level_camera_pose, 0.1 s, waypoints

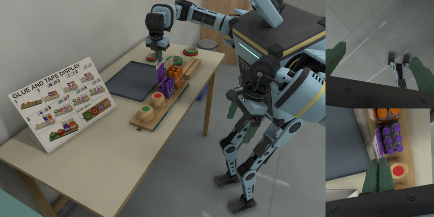R -35 592 1120, 5 99 12, 88 1 -47, 2. L 231 547 558, -19 98 -7, -18 3 98, 110. Base. Camera 833, -2 64 77, 100 3 0
R491648530505599512588501453002 L558637390481598493482503598110 B500500500

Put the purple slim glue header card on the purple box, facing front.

R493649530506599512588501453004 L558637390480598493483503598110 B500501500
